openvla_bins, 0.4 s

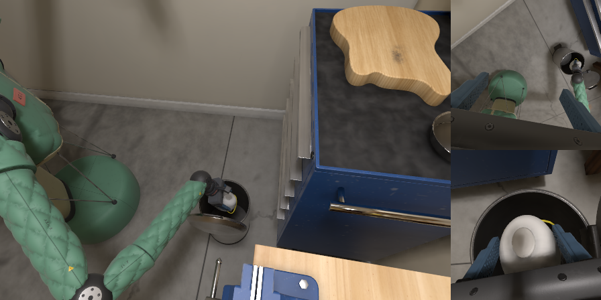R 12 226 1117, 53 49 69, -7 84 -54, 79. L -269 -607 712, 7 54 84, 57 67 -47, 110. Camera 1466, -7 -54 -84

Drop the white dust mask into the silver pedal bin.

128 128 128 128 128 128 255 128 128 128 128 128 128 255
